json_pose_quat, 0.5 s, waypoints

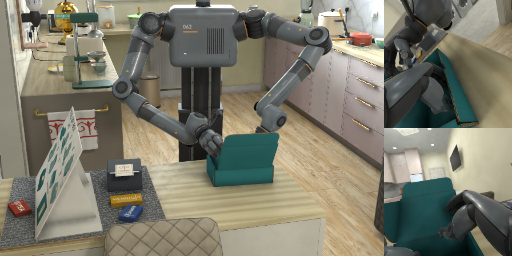R 569 66 998, 50 67 -54, 86 -33 39, 42, tips 17 17 124, 26 77 124, 6 75 124, -13 40 67. L 467 143 900, 8 1 -100, -18 98 0, 44, tips 17 -17 124, 26 -77 124, 6 -77 125, -13 -40 67. Base. Camera 2189 -117 1686, -94 3 -34, 3 100 0
{"right": {"position": [0.569, 0.066, 0.998], "rotation": [0.105, -0.670, -0.569, -0.466], "gripper": 0.042, "thumb": [0.017, 0.017, 0.124], "index": [0.026, 0.077, 0.124], "middle": [0.006, 0.075, 0.124], "ring": [-0.013, 0.040, 0.067]}, "left": {"position": [0.467, 0.143, 0.900], "rotation": [0.042, -0.092, 0.995, 0.003], "gripper": 0.044, "thumb": [0.017, -0.017, 0.124], "index": [0.026, -0.077, 0.124], "middle": [0.006, -0.077, 0.125], "ring": [-0.013, -0.040, 0.067]}, "base": [0.000, 0.000, 0.000]}

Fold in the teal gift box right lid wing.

{"right": {"position": [0.536, 0.034, 1.007], "rotation": [0.173, -0.657, -0.612, -0.405], "gripper": 0.046, "index": [0.026, 0.077, 0.125], "middle": [0.006, 0.082, 0.125]}, "left": {"position": [0.467, 0.144, 0.890], "rotation": [0.038, -0.091, 0.995, 0.012], "gripper": 0.051, "thumb": [0.017, -0.016, 0.123], "index": [0.027, -0.091, 0.126]}}
